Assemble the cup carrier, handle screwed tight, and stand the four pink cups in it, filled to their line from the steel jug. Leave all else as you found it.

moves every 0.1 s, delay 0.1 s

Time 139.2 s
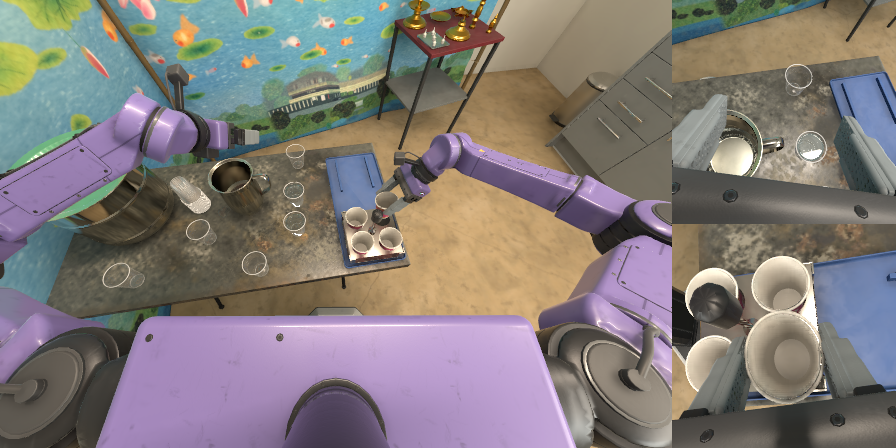C562 R533642341443581485478502597059e617577287 L439593362515567573598500480094e368569268 E500563

hold
hold
hold
R502503500498502503500
R504507499497504506500
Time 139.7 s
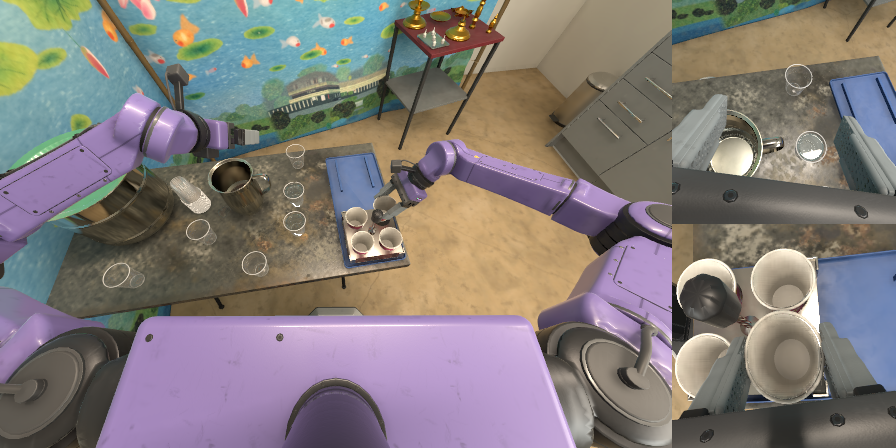C562 R532644340444582486476500597059e617578287 L439593362515567573598500480094e368569268 E500563

R504513499497505506500
R503518500
R501522500
R499522500
R499519500
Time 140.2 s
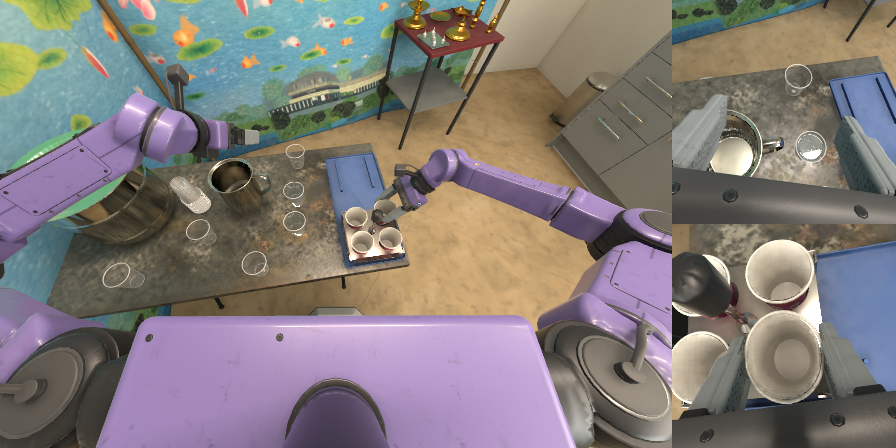C562 R533650340439578486480502598059e617581286 L439593362515567573598500480094e368569268 E500563

R500514500
R500510500
R500506500
hold
R500501500500500500518
